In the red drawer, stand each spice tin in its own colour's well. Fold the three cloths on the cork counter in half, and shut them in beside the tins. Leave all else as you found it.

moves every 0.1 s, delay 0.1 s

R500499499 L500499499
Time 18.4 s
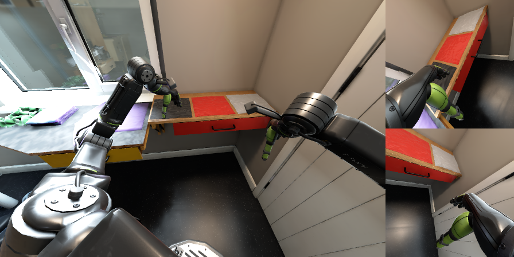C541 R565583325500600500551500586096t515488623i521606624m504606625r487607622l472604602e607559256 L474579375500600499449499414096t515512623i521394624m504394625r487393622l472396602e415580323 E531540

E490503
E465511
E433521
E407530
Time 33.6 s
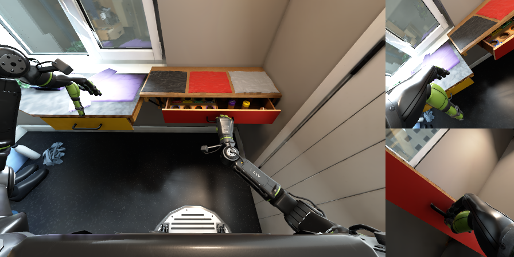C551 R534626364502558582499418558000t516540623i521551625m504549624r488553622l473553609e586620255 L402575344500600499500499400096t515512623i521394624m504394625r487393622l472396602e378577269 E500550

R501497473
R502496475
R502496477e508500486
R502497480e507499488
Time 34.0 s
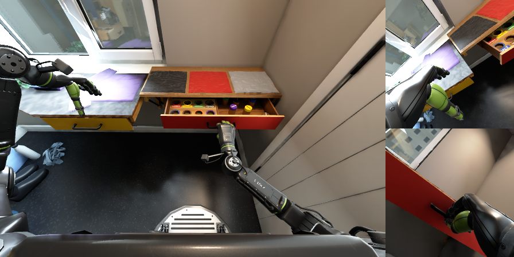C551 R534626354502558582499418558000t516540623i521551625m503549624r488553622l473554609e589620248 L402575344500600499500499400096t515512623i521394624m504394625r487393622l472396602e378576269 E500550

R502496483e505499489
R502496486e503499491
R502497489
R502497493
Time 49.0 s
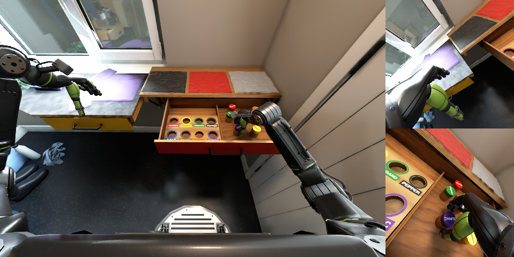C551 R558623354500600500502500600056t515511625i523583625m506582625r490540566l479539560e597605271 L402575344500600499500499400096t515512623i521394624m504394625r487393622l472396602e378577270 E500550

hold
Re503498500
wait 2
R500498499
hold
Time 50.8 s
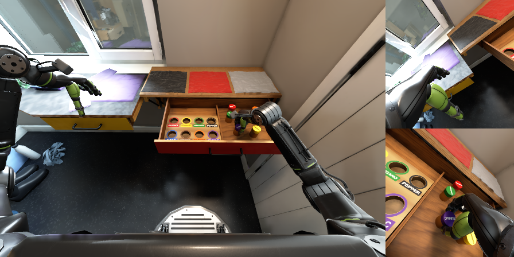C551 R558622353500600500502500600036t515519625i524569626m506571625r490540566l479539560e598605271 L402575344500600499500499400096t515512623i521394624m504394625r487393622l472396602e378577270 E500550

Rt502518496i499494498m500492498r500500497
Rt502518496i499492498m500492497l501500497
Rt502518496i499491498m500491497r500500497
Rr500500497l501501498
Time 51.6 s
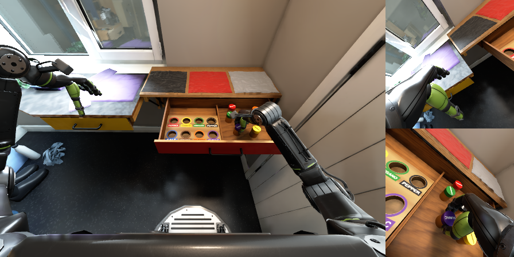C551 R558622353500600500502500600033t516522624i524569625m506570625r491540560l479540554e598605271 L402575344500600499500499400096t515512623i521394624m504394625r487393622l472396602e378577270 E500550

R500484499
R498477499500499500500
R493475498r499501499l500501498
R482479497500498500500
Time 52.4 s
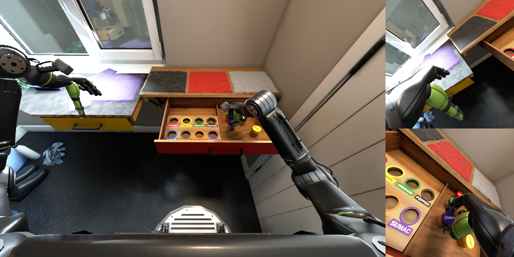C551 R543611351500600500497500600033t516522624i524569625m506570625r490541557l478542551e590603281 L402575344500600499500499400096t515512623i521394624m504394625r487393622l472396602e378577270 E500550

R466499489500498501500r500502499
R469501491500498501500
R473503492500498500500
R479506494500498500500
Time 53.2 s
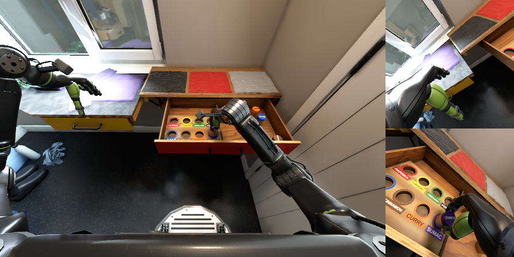C551 R525614346499600500492500600033t516522624i524569625m507570625r490543556l478542551e579606284 L402575344500600499500499400096t515512623i521394624m504394625r487393622l472396602e378577270 E500550

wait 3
R502500500
R503502500
R502503500
R501503499
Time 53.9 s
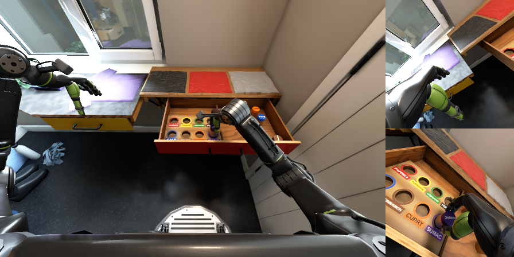C551 R526615347499600500492500600033t516522624i524569625m506570625r490543556l478542551e580607283 L402575344500600499500499400096t515512623i521394624m504394625r487393622l472396602e378577270 E500550

hold
R501500499
hold
hold
R501501499
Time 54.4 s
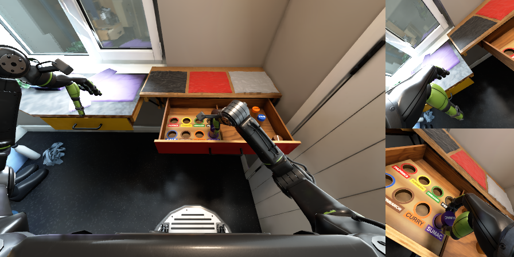C551 R526616347499600500492500600033t516522624i524569625m507570625r490543556l478542551e580607283 L402575344500600499500499400096t515512623i521394624m504394625r487393622l472396602e378577270 E500550

R501503499
R501504499
R500505499
R500506499
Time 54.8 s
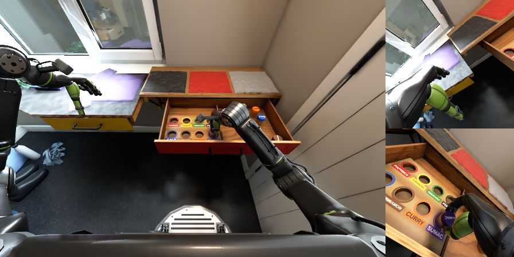C551 R526618346499600500492500600033t516522624i524569625m507570625r490543556l478542551e580608282 L402575344500600499500499400096t515512623i521394624m504394625r487393622l472396602e378577270 E500550

R501507500
R501507500
R501506499
hold
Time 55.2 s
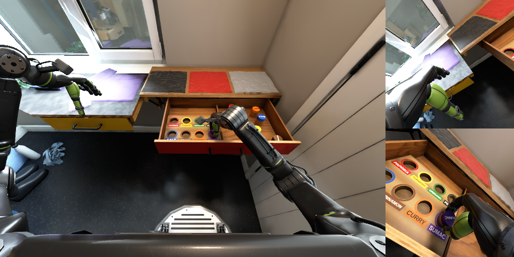C551 R525621347499600500492500600033t516522624i524569625m507570625r490543556l478542551e581609280 L402575344500600499500499400096t515512623i521394624m504394625r487393622l472396602e378577270 E500550

hold
hold
R501501499500500499500t501509499i499495499m500495499
Rt500501500i500500501m500499500
R501501499500500500500t500498500i500502500m500502500
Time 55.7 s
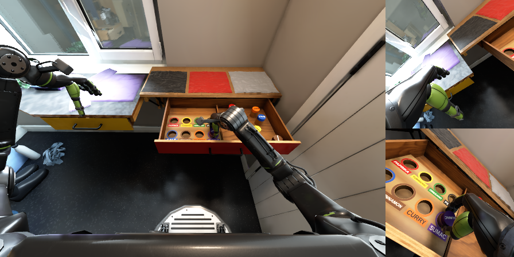C551 R525621347500600501492499600034t516521625i524570626m507570625r490543556l478542551e581609280 L402575344500600499500499400096t515512623i521394624m504394625r487393622l472396602e378577270 E500550

Rt500496500i500504500m500504500
Rt500491500i500511500m500511500r500499502l500499501
Ri500511500r500497503l501497503
Rt499495500i500507500m500506500r500499505l500498505
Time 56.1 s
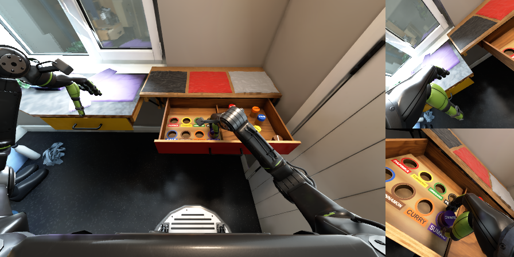C551 R526622346500600500492500600052t516513625i524580626m507580625r490542558l478540552e581609280 L402575344500600499500499400096t515512623i521394624m504394625r487393622l472396602e378577270 E500550

Ri500502500r500499504
Rl500500503
Rt500501500i500499500r500500502
Rt500501500r500500502l501500502
Rr500500502
Rr500500502l500500502
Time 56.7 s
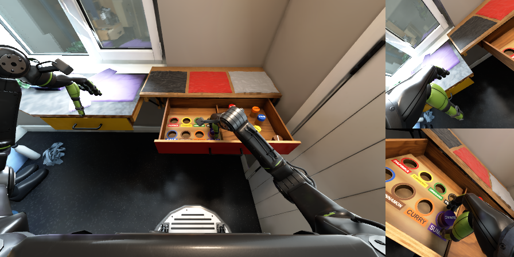C551 R526622346500600500492500600054t515512625i524581626m507581625r490541564l479539558e581609280 L402575344500600499500499400096t515512623i521394624m504394625r487393622l472396602e378577270 E500550

Rr500500502l500500502
hold
R501495500r500499502
R501488499
R501481500
R503477502
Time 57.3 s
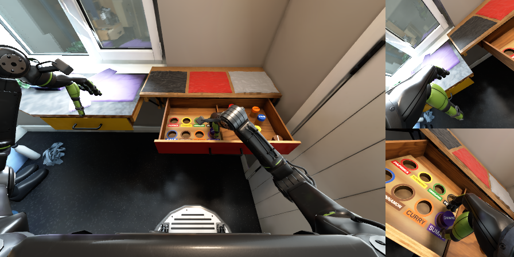C551 R526619346500600500492500600054t515512625i524581626m507581625r490540566l479539560e580608282 L402575344500600499500499400096t515512623i521394624m504394625r487393622l472396602e378577270 E500550

R509478509500499500500
R516484517500498500500
R521490524500496500500
R523496526500494500500
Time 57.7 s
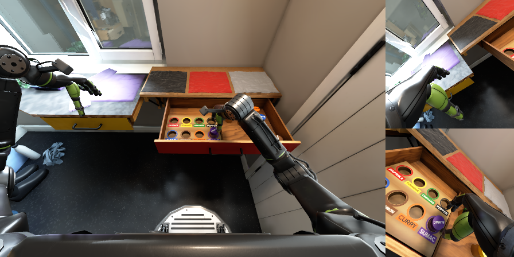C551 R531611354500600500489500599054t515512625i524581626m507581625r490540566l479539560e582603286 L402575344500600499500499400096t515512623i521394624m504394625r487393622l472396602e378577270 E500550

R524499526500493500500
R524499526501492500500
R523499526501492500500
R523499526501492500500
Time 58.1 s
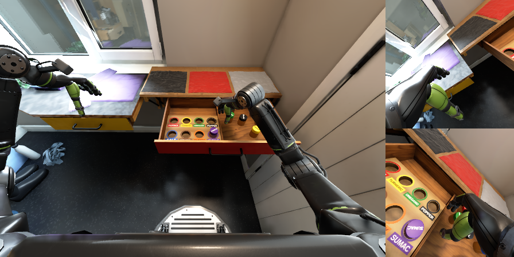C551 R540610364500600500479500598054t515512625i524581626m507581625r490540566l479539560e587598288 L402575344500600499500499400096t515512623i521394624m504394625r487393622l472396602e378577269 E500550

R523502525500493500500
R522506525500495500500
R517513519
R510519510
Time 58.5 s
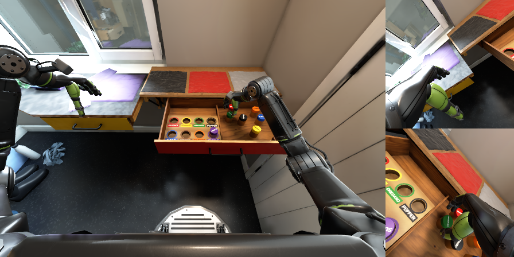C551 R550612375500600500470500595054t515512625i524581626m507581625r490540566l479539560e588595290 L402575344500600499500499400096t515512623i521394624m504394625r487393622l472396602e378577269 E500550

R504522503
R501519500
R500512499
R500506499
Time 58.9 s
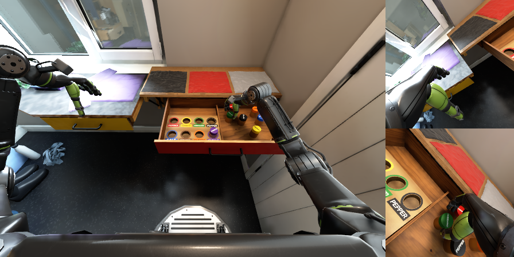C551 R551621377500600500470500595054t515512625i524581626m507581625r490540566l479539560e587597288 L402575344500600499500499400096t515512623i521394624m504394625r487393622l472396602e378577269 E500550

hold
hold
hold
Rt500505500i500495500m500495500
hold
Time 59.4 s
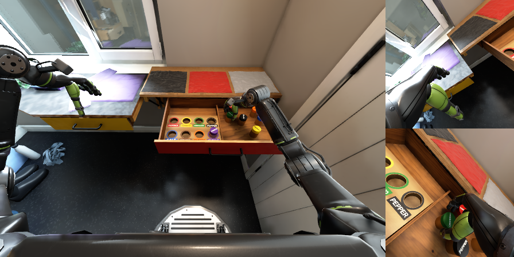C551 R551622377500600500470500596052t515513625i524580626m507580625r490540566l479539560e587598288 L402575344500600499500499400096t515512623i521394624m504394625r487393622l472396602e378577269 E500550

Ri500494500m500495500
Rt500504500i500494500m500495500
Rt500504500i500494500m500495500
Rt500504500i500494500m500495500
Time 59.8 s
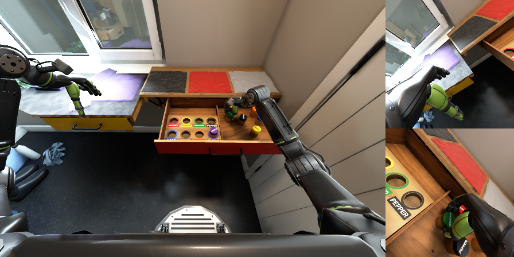C551 R551622377500600500470500596039t515519625i524572626m507573625r490540566l479539560e587598288 L402575344500600499500499400096t515512623i521394624m504394625r487393622l472396602e378577269 E500550

Rt500505500i500494500m500495500
Rt500501500i500493500m500495500
Rt500505499i499497499m500498499r500500499
Rt501512497i499496498m500497498r500500498l500500498
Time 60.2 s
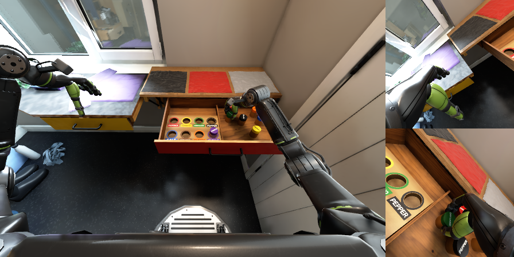C551 R551622377500600500470500596035t515519625i524567626m507569626r490540566l479539560e587598288 L402575344500600499500499400096t515512623i521394624m504394625r487393622l472396602e378577269 E500550

Rt502520496i499494498m499494498r500500497l501500497
Ri499492498m499493498r500500497
Ri499490497m500491497r500500497l501501497
Rt501517496r500500497
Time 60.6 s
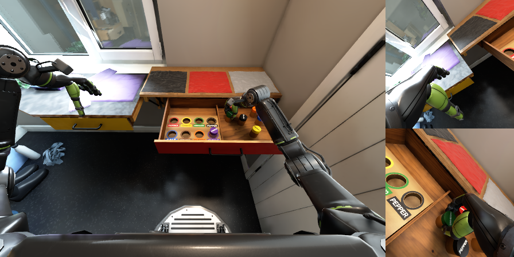C551 R551622377500600500470500596033t515522624i524568625m506571625r490540563l479539557e587598288 L402575344500600499500499400096t515512623i521394624m504394625r487393622l472396602e378577269 E500550

Rm500491497r500500497l500500498
Ri498491498r500500497l500500498
hold
R501495500r500501497l500501498
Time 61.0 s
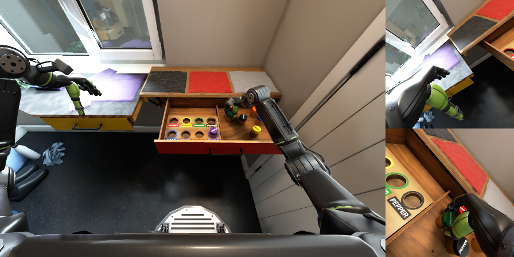C551 R551622377500600500470500596033t515522624i524568625m506570625r491540559l479540554e587598288 L402575344500600499500499400096t515512623i521394624m504394625r487393622l472396602e378577269 E500550

R501488500
R501480499
R500474499i499490498r499501499l500501499
R493473498
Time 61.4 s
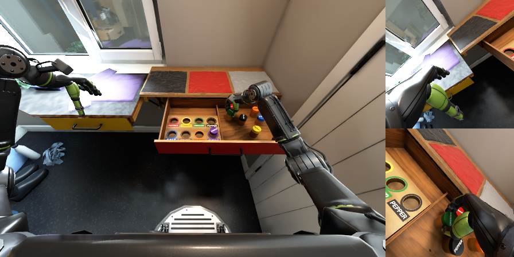C551 R551615377500600500470500596033t515522624i524568625m506570625r490541557l479541552e588595290 L402575344500600499500499400096t515512623i521394624m504394625r487393622l472396602e378577269 E500550

R482475496
R472482494r500502499l500501499
R469490494
R467497494e486500507
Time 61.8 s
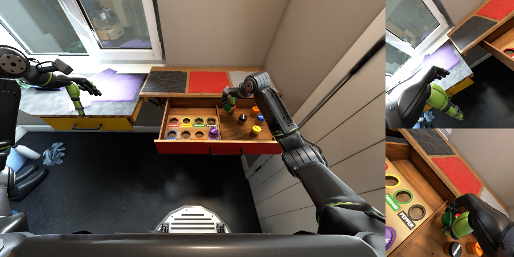C551 R541608375500600500470500596033t515522624i524568626m506570625r490543556l478542551e583593294 L402575344500600499500499400096t515512623i521394624m504394625r487393622l472396602e378577269 E500550

R466499494
R464499494
R464499494
R465499493
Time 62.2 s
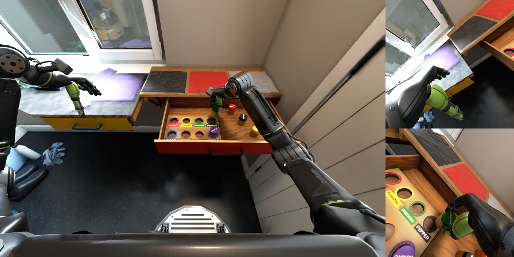C551 R525608373500600500470500596033t515522624i524568626m506570625r490543556l478542551e575593297 L402575344500600499500499400096t515512623i521394624m504394625r487393622l472396602e378576269 E500550

R467499494
R469502494
R472508495
R480513496
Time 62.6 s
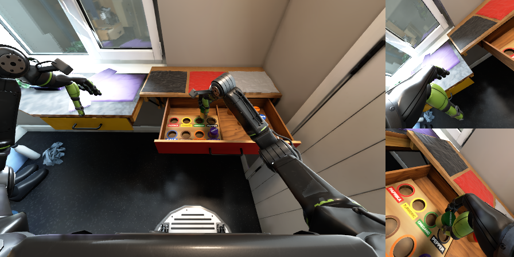C551 R511610371500600500470500596033t515522624i524568626m506570625r490543556l478542551e566594299 L402575344500600499500499400096t515512623i521394624m504394625r487393622l472396602e378576269 E500550

R489514497
R497510498
hold
R501500500
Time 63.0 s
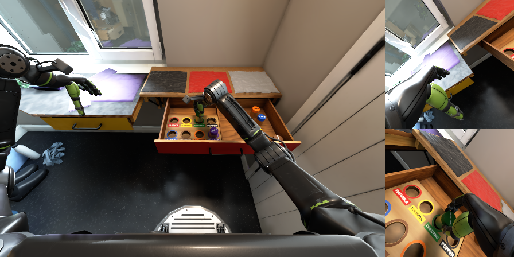C551 R508614370500600500470500596033t515522624i524568626m506570625r490543556l478542551e565596298 L403575344500600499500499400096t515512623i521394624m504394625r487393622l472396602e378576269 E500550

hold
R501499499
hold
R501501498
R501502498
R501503499
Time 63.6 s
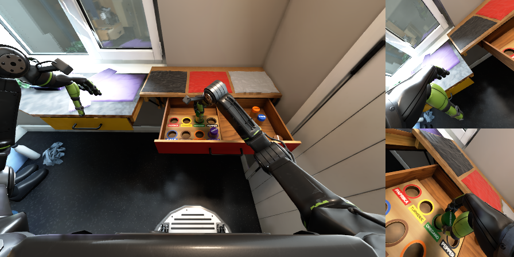C551 R508615370500600500470500596033t515522624i524568626m506570625r490543556l478542551e565597297 L403575344500600499500499400096t515512623i521394624m504394625r487393622l472396602e378576269 E500550

R500504499
R500505499
R500506499
R501507499
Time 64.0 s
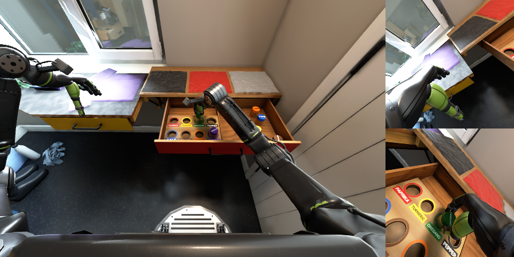C551 R508618370500600500470500596033t515522624i524568626m506570625r490543556l478542551e565598296 L402575344500600499500499400096t515512623i521394624m504394625r487393622l472396602e378576269 E500550

R501507499
R501506499
R501505499
hold
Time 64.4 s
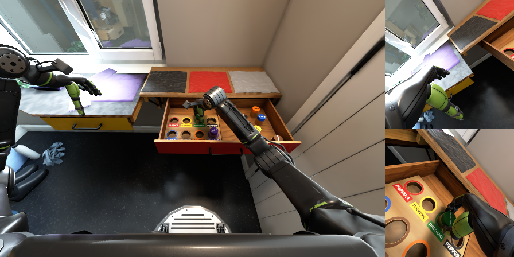C551 R508621370500600500470500596033t515522624i524568626m506570625r490543556l478542551e565599295 L402575344500600499500499400096t515512623i521394624m504394625r487393622l472396602e378576269 E500550

hold
Rt501513497i499493498m500494498
Rt500505499i500498499m500498499
Rt500499500i500501500m500501500
Rt500497500i500503500m500503500
Rt500495500i500505500m500505500
Rt500489500i500515500m500511500r500498504l501498503
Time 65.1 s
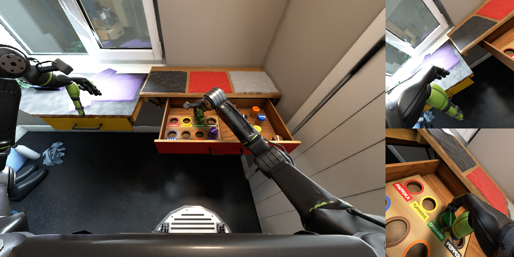C551 R508621370500600500470500596038t515519624i524570626m507573625r490543556l478542551e565599295 L402575344500600499500499400096t515512623i521394624m504394625r487393622l472396602e378576270 E500550

Rt500493500i499511500m500508500r500499504l501497504
Rt500497500r500498507l500499503
Rl500499502
Ri500499500r500500503l500500502
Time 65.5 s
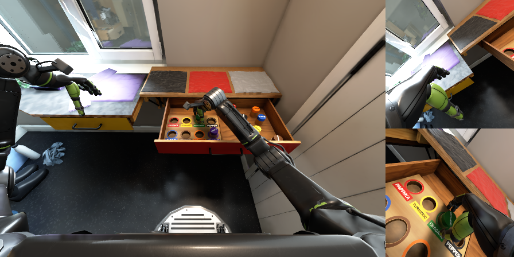C551 R508621370500600500470500596056t515511624i524582626m507581625r490541562l478540555e565599295 L403575344500600499500499400096t515512623i521394624m504394625r487393622l472396602e378576270 E500550

Rr500500502
Rr500500502l500500502
hold
Rr500500501l500500502
Rr500500501
R501498500
R501491500l501500501
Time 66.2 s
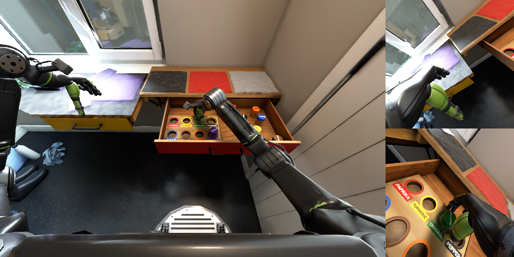C551 R508621370500600500470500596055t515512624i524581626m507581625r490540566l478540558e565599295 L402575344500600499500499400096t515512623i521394624m504394625r487393622l472396602e378576269 E500550

R501484499
R504477499
R511476499l500499501
R522482500
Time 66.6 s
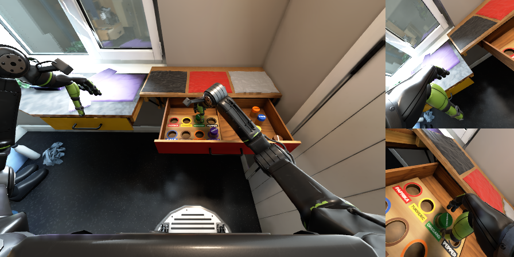C551 R509614370500600500470500596055t515512624i524581626m507581625r490540566l479540559e566596297 L403575344500600499500499400096t515512623i521394624m504394625r487393622l472396602e378576269 E500550

R532489500500501500500
R537495500500503500500
R537498501500503500500
R537499501500503500500
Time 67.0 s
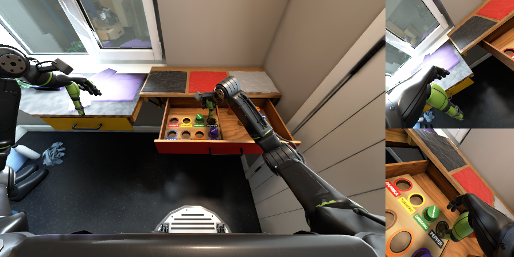C551 R523610370500600500473500596055t515512624i524581626m507581625r490540566l479539560e575596295 L402575344500600499500499400096t515512623i521394624m504394625r487393622l472396602e378576269 E500550

R538499500500503500500
R540500500500503500500
R540500501500503500500e524497490
R540500501500503500500
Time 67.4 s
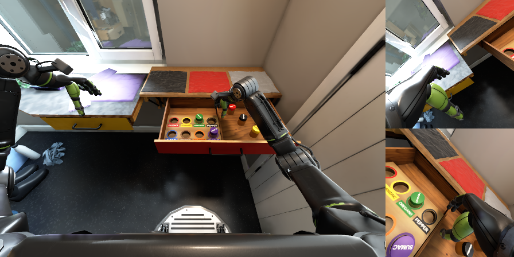C551 R539610371500600500477500597055t515512624i524581626m507581625r490540566l479539560e585596291 L402575344500600499500499400096t515512623i521394624m504394625r487393622l472396602e378576269 E500550

R538499500500503500500
R537499500500504500500
R537500500500503500500
R536504500500502500500
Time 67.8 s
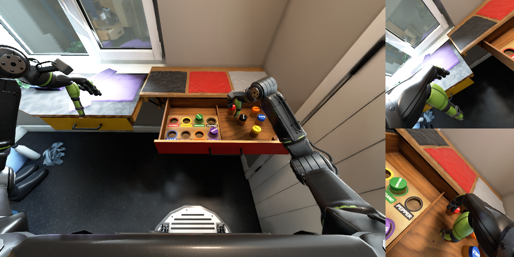C551 R555610371500600500482500598055t515512624i524581626m507581625r490540566l479539560e593595286 L402575344500600499500499400096t515512623i521394624m504394625r487393622l472396602e378577269 E500550

R534508500500502500500
R523515500
R512521500
R505522500
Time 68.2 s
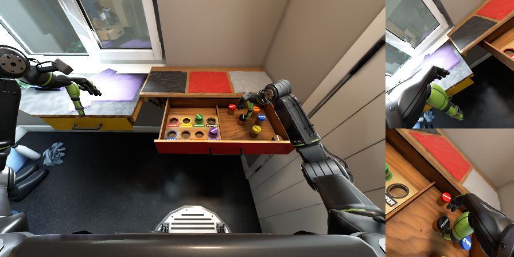C551 R567616371500600500484500599055t515512624i524581626m507581625r490540566l479539560e597596282 L402575344500600499500499400096t515512623i521394624m504394625r487393622l472396602e377577269 E500550

R502518499
R500510499
hold
hold
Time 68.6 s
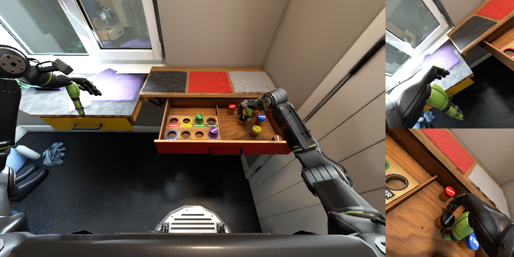C551 R568622371500600500484500599055t515512624i524581626m507581625r490540566l479539560e597598280 L402575344500600499500499400096t515512623i521394624m504394625r487393622l472396602e377577269 E500550

hold
Rt500505500i500495500m500495500
hold
Rt500505500i500495500m500495500
Rt500504500i500495500m500495500
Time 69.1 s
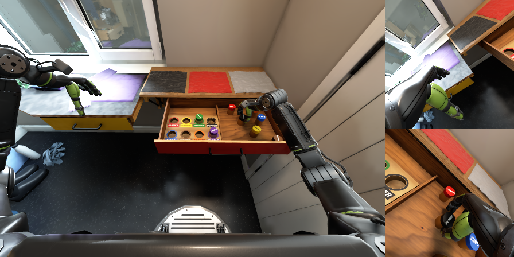C551 R568622371500600500484500599045t515516624i524576626m507576625r490540566l479539560e597598280 L402575344500600499500499400096t515512623i521394624m504394625r487393622l472396602e378577269 E500550

Rt500504500i500494500m500495500
Rt500504500i500494500m500495500
Rt500504500i500494500m500496500
Rt500501500i500494500m500495500
